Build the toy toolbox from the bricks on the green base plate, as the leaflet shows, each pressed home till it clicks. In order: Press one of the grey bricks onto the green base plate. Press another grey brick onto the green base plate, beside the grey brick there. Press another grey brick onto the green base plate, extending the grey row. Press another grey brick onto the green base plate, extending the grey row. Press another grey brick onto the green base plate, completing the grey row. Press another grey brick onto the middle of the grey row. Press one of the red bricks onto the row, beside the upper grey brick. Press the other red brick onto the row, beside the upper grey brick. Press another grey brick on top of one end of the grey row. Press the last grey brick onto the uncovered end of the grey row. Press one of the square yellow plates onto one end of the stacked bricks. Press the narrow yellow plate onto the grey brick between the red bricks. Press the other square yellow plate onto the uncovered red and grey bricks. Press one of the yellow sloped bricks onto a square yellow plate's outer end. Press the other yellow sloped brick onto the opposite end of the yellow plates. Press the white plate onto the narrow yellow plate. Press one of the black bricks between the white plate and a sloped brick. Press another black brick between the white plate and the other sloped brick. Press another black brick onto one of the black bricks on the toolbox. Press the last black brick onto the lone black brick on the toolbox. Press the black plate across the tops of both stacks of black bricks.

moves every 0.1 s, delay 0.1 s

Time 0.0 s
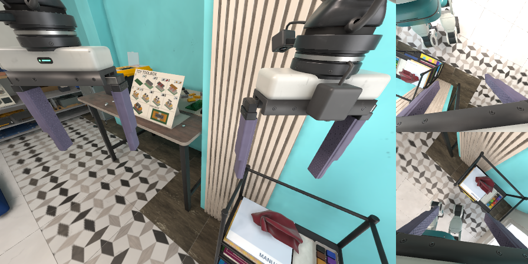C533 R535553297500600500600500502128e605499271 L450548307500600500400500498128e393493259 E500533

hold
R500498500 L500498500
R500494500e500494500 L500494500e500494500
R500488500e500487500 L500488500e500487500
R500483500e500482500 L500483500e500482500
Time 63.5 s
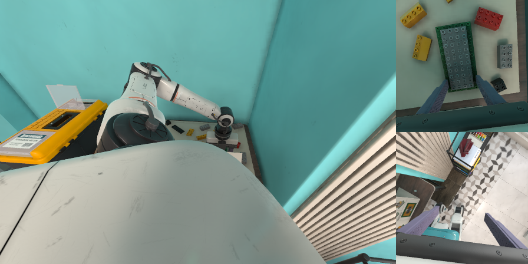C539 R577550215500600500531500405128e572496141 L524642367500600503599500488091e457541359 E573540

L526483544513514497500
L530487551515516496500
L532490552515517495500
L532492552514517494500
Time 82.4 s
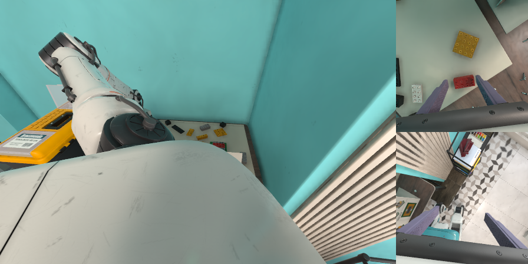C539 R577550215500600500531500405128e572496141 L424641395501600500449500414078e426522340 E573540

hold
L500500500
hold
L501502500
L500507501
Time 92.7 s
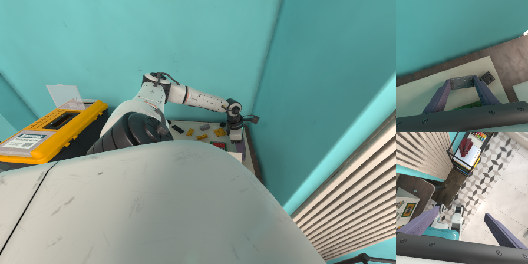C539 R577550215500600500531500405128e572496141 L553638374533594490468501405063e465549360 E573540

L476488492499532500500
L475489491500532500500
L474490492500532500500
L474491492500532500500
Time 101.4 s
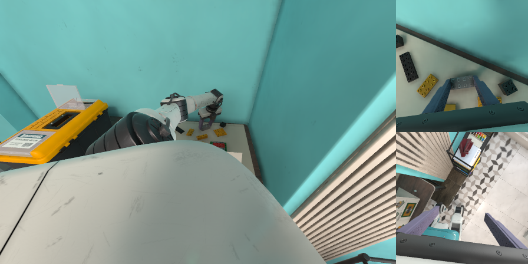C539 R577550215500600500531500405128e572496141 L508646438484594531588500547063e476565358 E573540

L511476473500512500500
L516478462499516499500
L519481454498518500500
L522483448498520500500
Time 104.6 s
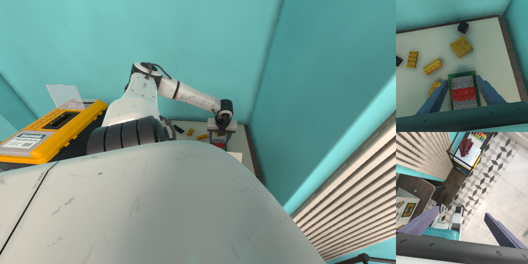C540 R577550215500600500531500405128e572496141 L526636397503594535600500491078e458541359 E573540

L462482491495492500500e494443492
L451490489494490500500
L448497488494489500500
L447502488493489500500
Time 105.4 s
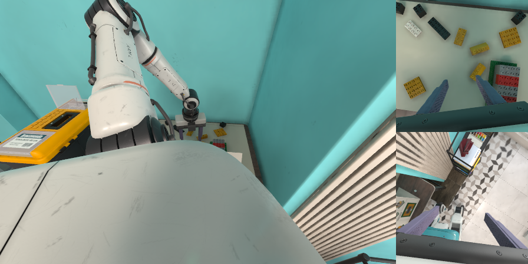C539 R577550215500600500531500405128e572496141 L483632387497599516597500523078e451504348 E573540

L449508488494489499500
L449509488494489499500
L450510488494490499500
L450512488494490498500
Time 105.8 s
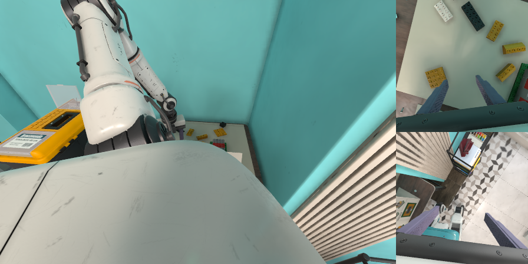C539 R577550215500600500531500405128e572496141 L460636381497600507592500539078e443503344 E573540

L452514489494490498500e471514490
L463512491495492499500
L477509494497495499500
L489505497
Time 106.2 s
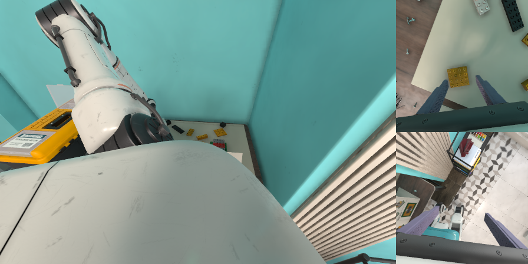C540 R577550215500600500531500405128e573496141 L444641377501600500587499550078e433509340 E573540

L497502499500499501500
hold
L500500500
L500501500
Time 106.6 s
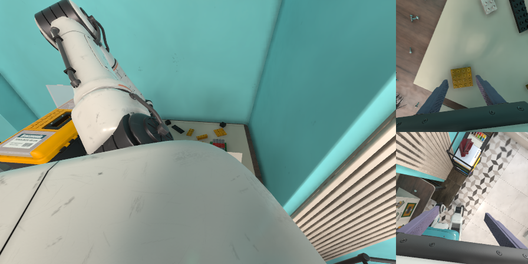C539 R577550215500600500531500405128e572496141 L443642377500600500586500550078e433509340 E573540

L500507501
L500513501
L500516500
L500516500
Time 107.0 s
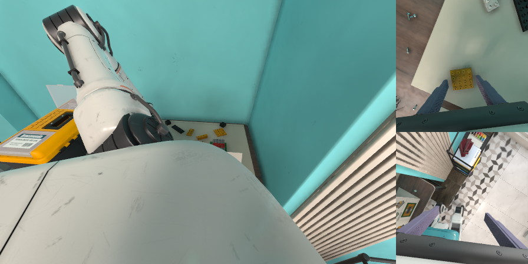C540 R577550215500600500531500405128e572496141 L443647377500600500586500550078e434512343 E573540

L500511500
L500505501
L500502500
hold
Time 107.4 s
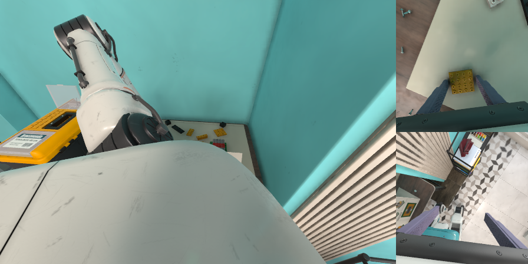C539 R577550215500600500531500405128e572496141 L443650377500600500586500550078e435515345 E573540

hold
L500500500500500500460
L500500500500500500460
L500500500500500500460
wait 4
L500500500500500500460
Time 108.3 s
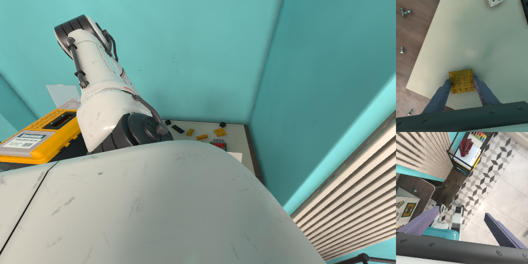C539 R577550215500600500531500405128e572496141 L444650377500600500586500550063e435515345 E573540

L500500500500500500490
L499500500500500500490
L499500500500500500490
L500500500
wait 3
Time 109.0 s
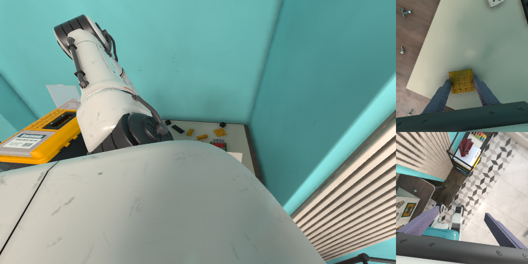C539 R577550215500600500531500405128e572496141 L443650377500600500586500550063e435515345 E573540

hold
L508491502500502500500
L518482504500504500500
L534480506500507500500e507489500
L548482508500511500500
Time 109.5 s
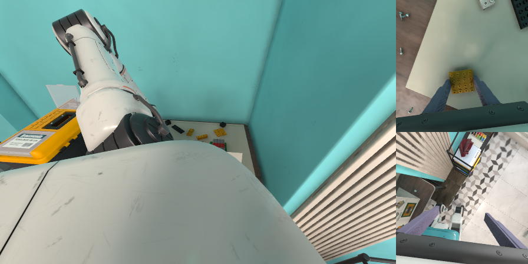C540 R577550215500600500531500405128e572496141 L447646378500600500588500548063e436512344 E573540

L554484509499512500500
L555486509499512500500
L556488510500512499500
L556489510500512499500e510515511
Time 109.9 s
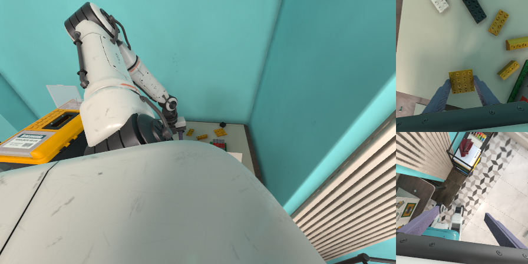C539 R577551215500600500531500405128e572496141 L473638382499600500596501529063e444512349 E573540

L556490510500512499500e510520512
L557491510501512499500e513526514
L556493510501512500500
L557494511500511500500
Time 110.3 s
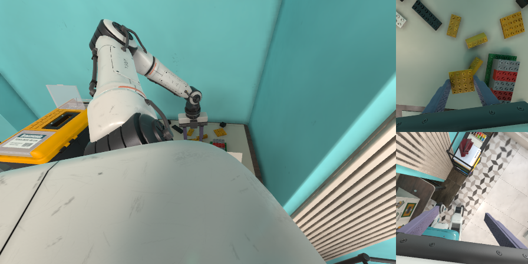C539 R577550215500600500531500405128e572496141 L498633387500600500599500511063e449523355 E573540

L557498511500512499500
L554502509500511499500
L539507506501508499500
L522510504501505500500
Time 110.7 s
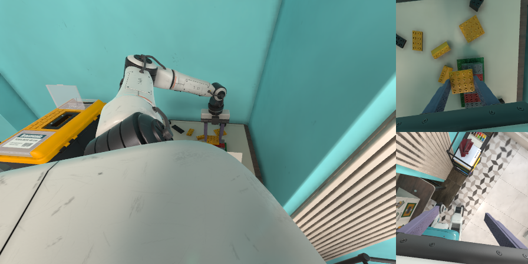C540 R577550215500600500531500405128e572496141 L520632392500600499600500495063e458539359 E573540

L509506502
L502502501
hold
hold
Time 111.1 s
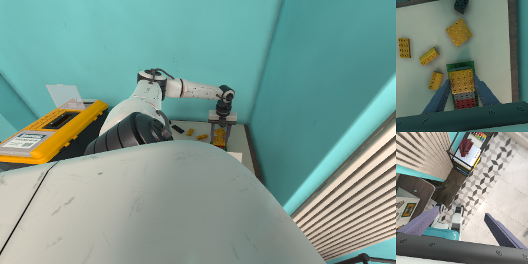C539 R577550215500600500531500405128e572496141 L526635393500600500600500491063e462546360 E573540

L499503499
L500505499
L500506499
L500506500
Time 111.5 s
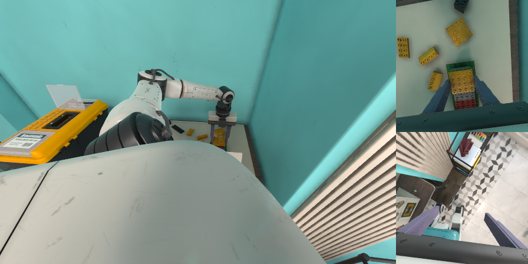C539 R577550215500600500531500405128e572496141 L526637393500600500600500491063e462547360 E573540

L500507500
L500508500
L500513500
L499518499500500500500
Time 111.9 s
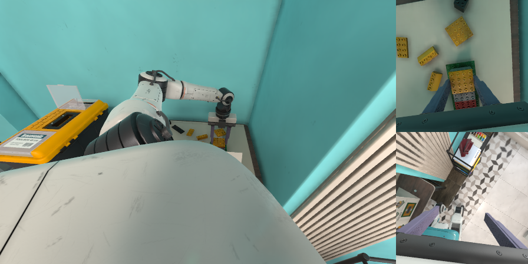C539 R577550215500600500531500405128e573496142 L526638393500600500600500491063e463548361 E573540

L499519499
hold
hold
L500510500499500500510
L500502500
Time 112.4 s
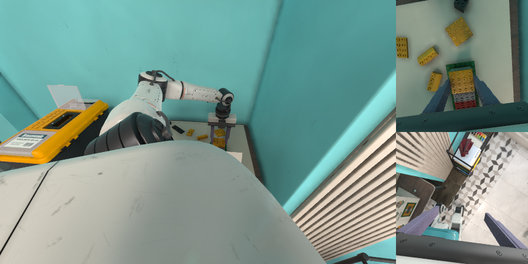C539 R577551215500600501531501405128e573496142 L526638394500600501600500491063e463548361 E573540

L500500500
hold
hold
L500498500
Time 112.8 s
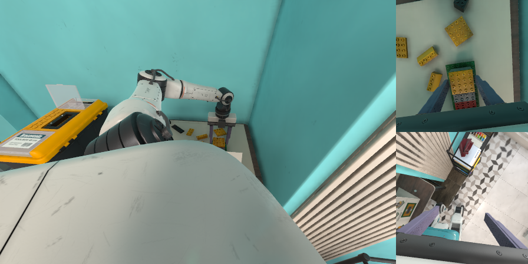C539 R577550215500600500531500405128e572496141 L526638393500600500600500491073e462547360 E573540

L500491501
L500484500
L500488500
L500497501
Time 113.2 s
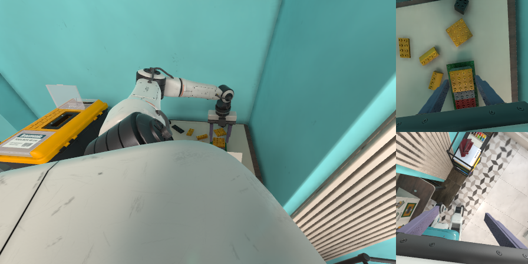C539 R577550215500600500531500405128e572496141 L526633393501600500600499491073e461545360 E573540

hold
hold
L500501500500500500460
L500501500500500500460
L500500500500500501460
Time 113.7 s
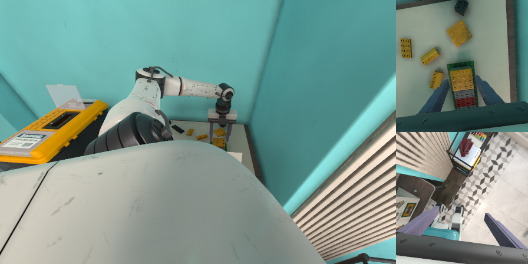C539 R577550215500600500531500405128e572496141 L526633393500600500600500491073e461545360 E573540

hold
hold
L500500500500500499460
L500500500500500499478
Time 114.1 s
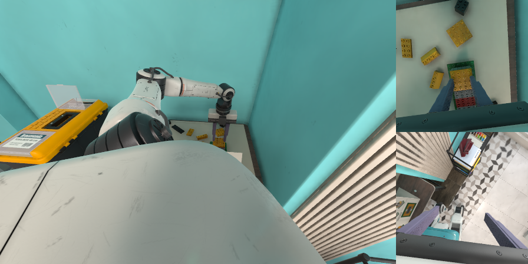C539 R577550215500600500531500405128e572496141 L526633393500600500600500491035e462546360 E573540

hold
hold
hold
L500501500
L500504500
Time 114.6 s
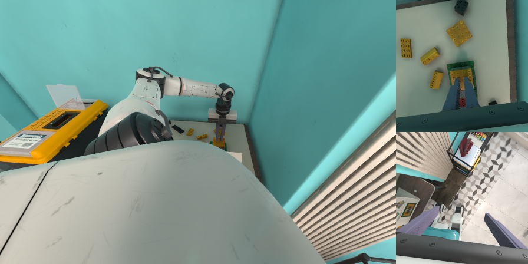C539 R577550215500600500531500405128e572496141 L526633393500600500600500491013e461545360 E573540

L500508500
L500512499
L500514499
L500521499
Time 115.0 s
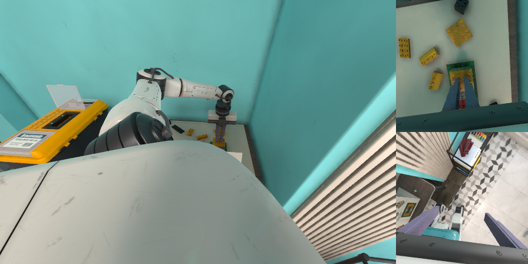C539 R577550215500600500531500405128e573496142 L526635394501600501600499491013e462546361 E573540

L499527498
L499528498
L499526498
hold
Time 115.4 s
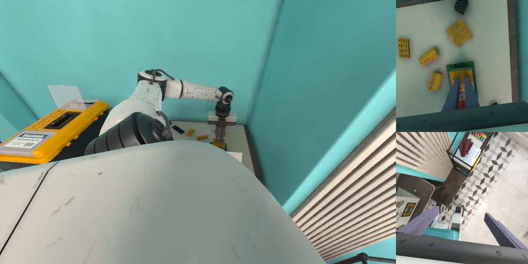C539 R577551215500600501531501405128e573496142 L526636394501600501600499491013e463547361 E573540

hold
L499513499
L499501500
L495493504500495500500
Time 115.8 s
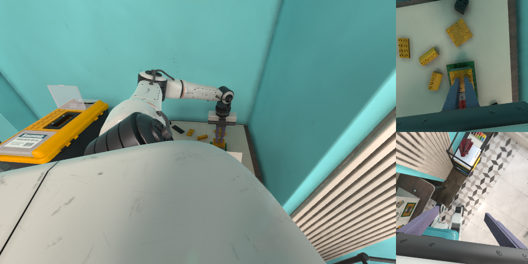C539 R577551215500600500531500405128e572496141 L526636393500600500600500491013e462546360 E573540

L489486510500488500540
L480487517500480500540
L472495524500473500540
L468500528500470500540
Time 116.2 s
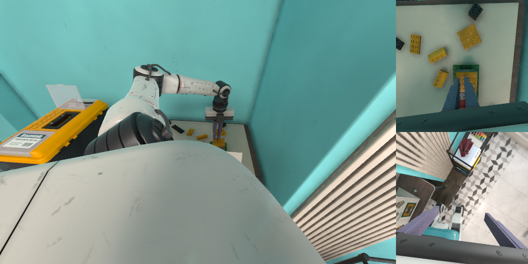C539 R577550215500600500531500405128e572496141 L520632397500600500600500509013e459542360 E573540

L468503529500470500540
L468505528501470500540
L468507527501470500525
L469508527500470500500
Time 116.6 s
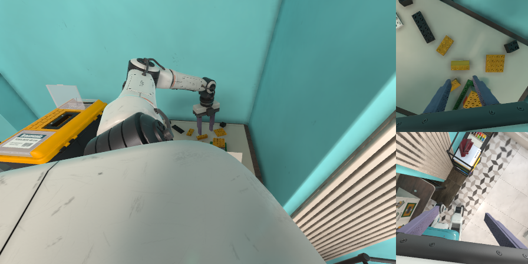C539 R577550215500600500531500405128e572496141 L504633411500600500581500558078e457538359 E573540

L469510527500470500500
L470513527500470500500
L472514526500471500500
L479513518500478501500
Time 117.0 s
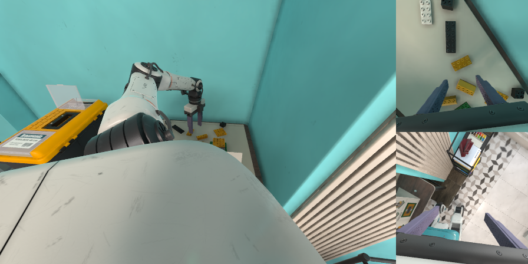C539 R577550215500600500531500405128e572496141 L490638423501600499546500589078e460546360 E573540

L486510511501486501500
L493506506501493501500
hold
hold
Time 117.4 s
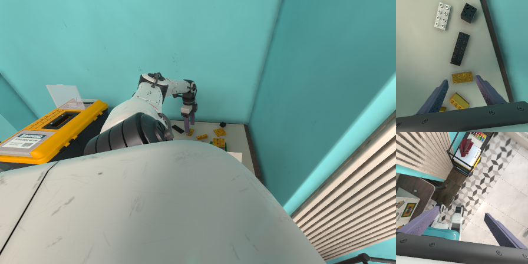C539 R577550215500600500531500405128e572496141 L485642427500600500528500596078e462550360 E573540

hold
L500507500
L500514500
L501517500
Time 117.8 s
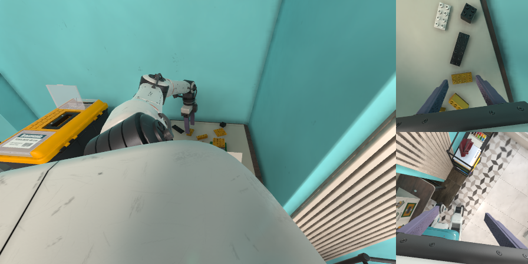C539 R577550215500600500531500405128e572496141 L485643427500600500528500596078e463551360 E573540

L500515501
L500510500
L500505500
L500502500
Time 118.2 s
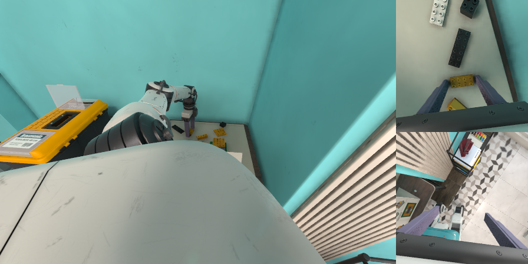C540 R577550215500600500531500405128e572496141 L485649427500600500529500596078e466556359 E573540

hold
L500500500500500500460
L500500500500500500460
L500500500500500500460
hold
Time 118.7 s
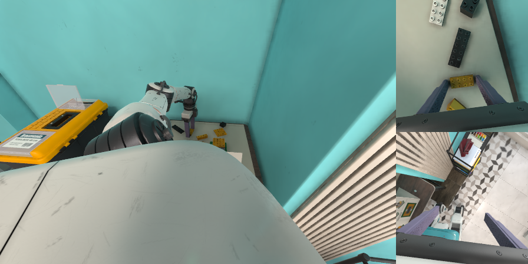C539 R577550215500600500531500405128e572496141 L485649427500600500529500596078e466556359 E573540

L500500500500500500460
L500500500500500500490
L500500500500500500490
L500500500500500500490
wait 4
L504490496500505500500
L510481489500512500500
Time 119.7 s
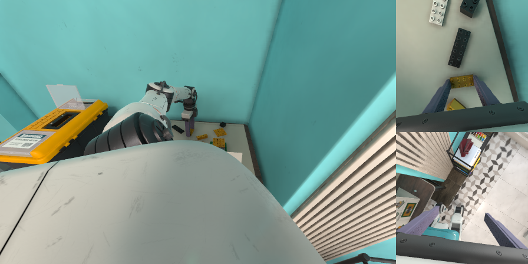C539 R577550215500600500531500405128e572496141 L485649427500600500530500596063e464554359 E573540

L518477477500520500500
L526477467500527499500
L529479462499531500500
L530481460499531500500
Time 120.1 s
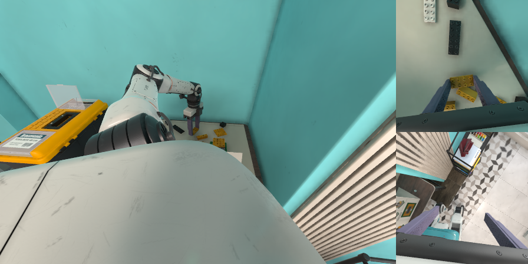C539 R577550215500600500531500405128e572496141 L494639416500600501560499580063e457537359 E573540

L532484461499531499500
L532486461499531499500
L533488460499531500500e497499499
L532491460499531500500
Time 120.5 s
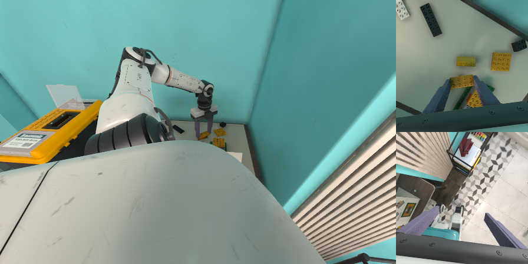C539 R577550215500600500531500405128e572496141 L509632399500600501590500543063e454531358 E573540

L532498460499531500500
L531505463499529500500
L522511474500521500500
L511514487500512500500
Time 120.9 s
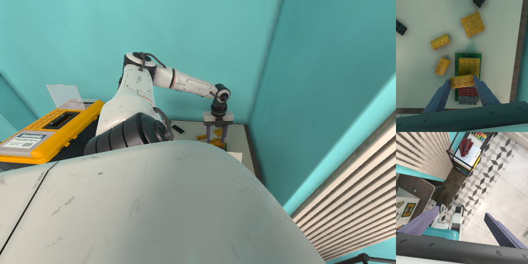C539 R577550215500600500531500405128e572496141 L521631384500600500600500503063e456536359 E573540

L504510495499506499500
hold
hold
hold
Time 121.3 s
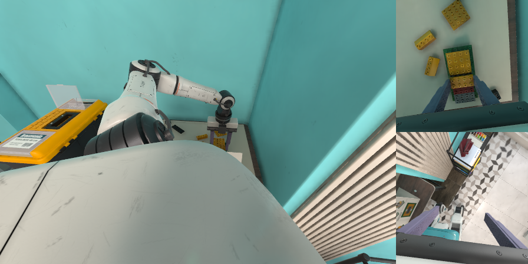C539 R577550215500600500531500405128e572496141 L525635380500600500600500490063e458540359 E573540

L500502502501499500500
L500504503
L500505502
L500505501
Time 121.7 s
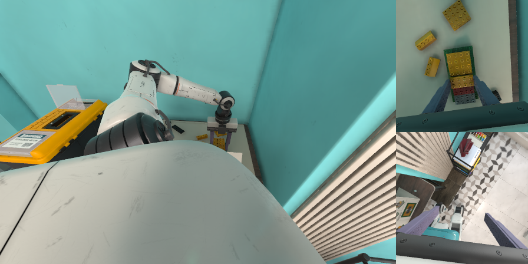C539 R577550215500600500531500405128e572496141 L524636381500600500600500491063e458540359 E573540

L500507500
L500509500
L500514499
L500518499
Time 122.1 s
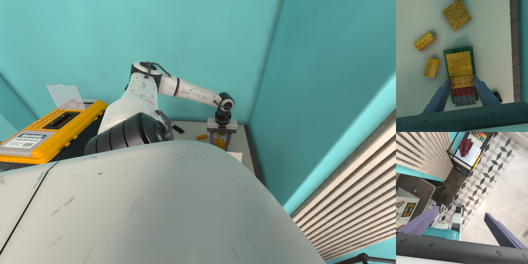C539 R577550215500600500531500405128e573496141 L525638381500600501600500491063e459541360 E573540

L499518499
hold
hold
hold
L500508500500500501510
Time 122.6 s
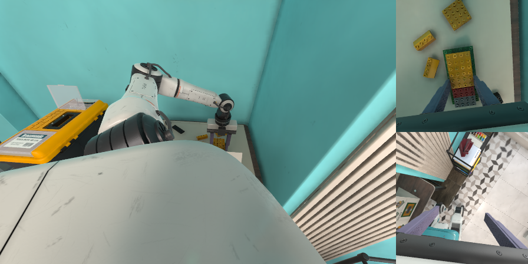C539 R577551215500600501531501405128e573496142 L525639382501600501600500491063e459542360 E573540

L500502500500500501515
L500500500
hold
hold
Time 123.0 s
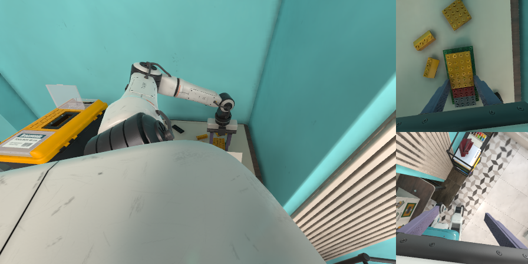C539 R577550215500600500531500405128e572496141 L524638381500600501600500491078e458541360 E573540

L500498500
L500487500
L501477503500502500500
L503479517503511499500
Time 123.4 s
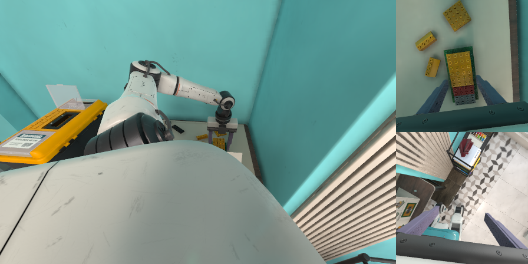C539 R577550215500600500531500405128e572496141 L525633381500600501599500490078e458539359 E573540

L506487532506521498500
L508496539507526498500
L509503541508527497500
L509506541508527496500
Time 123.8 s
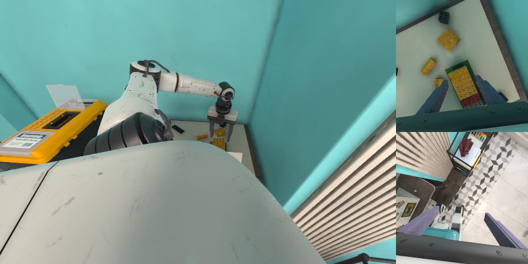C540 R577550215500600500531500405128e572496141 L528630397506599510589500455078e459541360 E573540

L508508541507527495500
L508510541507527494500
L509511540506527494500
L509513540506527493500
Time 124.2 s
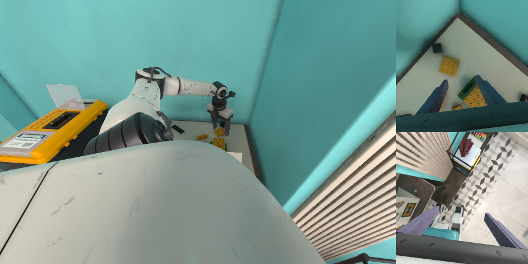C539 R577550215500600500531500405128e572496141 L531634416519597515563499423078e462548360 E573540

L508515538505526493500
L506513528504520494500
L504510516503513496500
L502505508502507498500
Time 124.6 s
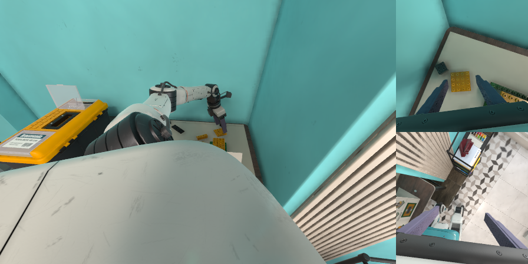C540 R577550215500600500531500405128e572496141 L533640428532594512537499407078e471559359 E573540

hold
L500500501
hold
L500501500
L501507500
